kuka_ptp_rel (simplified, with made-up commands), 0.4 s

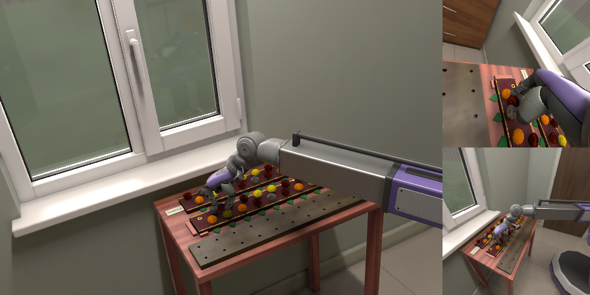R joints -44 94 241 11 -59 -18, 615 599 74, -1 -1 -100, 52 86 -1, 20, tips 15 30 122, 24 64 123, 6 64 123, -8 28 65, -17 31 57. Torso joints 468. Camera -427 711 804, 88 -11 -46, -19 -98 -12

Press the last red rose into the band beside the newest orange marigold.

PTP_REL {A1 -1.19, A2 -0.87, A3 61.5, A4 -0.70, A5 1.08, A6 1.19}
GRIP(5.2)
